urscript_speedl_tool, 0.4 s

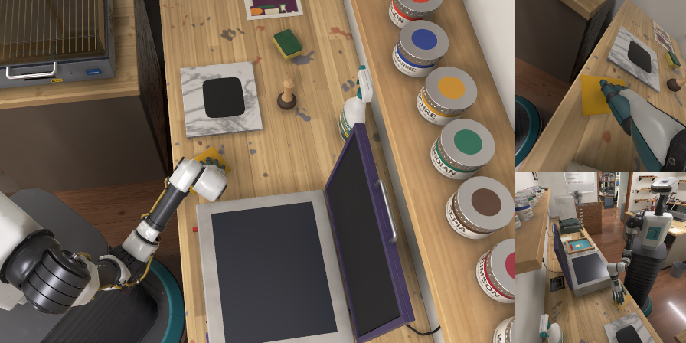R -114 1427 573, -7 98 -20, -4 20 98, 29, tips 55 104 74, 27 141 100, 5 155 100, -18 145 97, -40 120 88. Camera 1439, 3 91 41, 100 -3 0

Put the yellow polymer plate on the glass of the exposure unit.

speedl(in_tool([0.080, -0.024, 0.013, 0.05, -0.01, -0.49]), a=5)
rq_move(184)
set_thumb([0.000, 0.000, 0.000])
set_index([0.000, 0.000, 0.000])
set_middle([-0.003, -0.005, 0.004])
set_ring([0.000, 0.000, 0.000])
set_little([0.000, 0.000, 0.000])
